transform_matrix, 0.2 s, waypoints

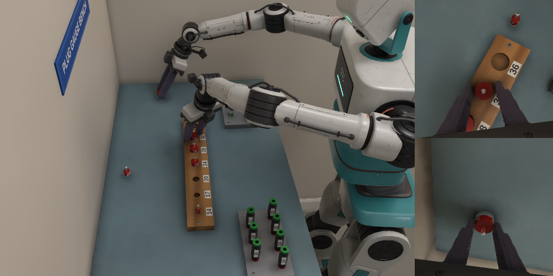R 705 -387 29, 45 12 -89, -26 97 0, 35. L 557 -131 36, 24 -25 -94, -70 -71 0, 43. Base. Camera 416 1013 991, 6 -76 -65, -100 -8 0
right matrix: -0.856 -0.259 0.447 0.705 -0.228 0.966 0.121 -0.387 -0.463 0.002 -0.886 0.029; gripper: 0.035
left matrix: 0.668 -0.703 0.243 0.557 -0.659 -0.711 -0.246 -0.131 0.346 0.005 -0.938 0.036; gripper: 0.043
base: 0.000 0.000 0.000

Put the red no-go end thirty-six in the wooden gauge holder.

right matrix: -0.851 -0.258 0.457 0.705 -0.228 0.966 0.120 -0.387 -0.473 -0.002 -0.881 0.029; gripper: 0.024
left matrix: 0.665 -0.707 0.239 0.557 -0.663 -0.707 -0.248 -0.131 0.344 0.006 -0.939 0.036
